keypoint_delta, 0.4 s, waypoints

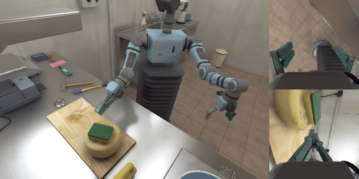R -139 494 453, -52 42 -74, -22 -91 -36, 0. L 500 595 517, 0 100 0, -100 0 -8, 120. Camera 639, 3 62 78, 100 -5 0

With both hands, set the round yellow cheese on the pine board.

R363543428497496499498496499 L500500500500500500500500500
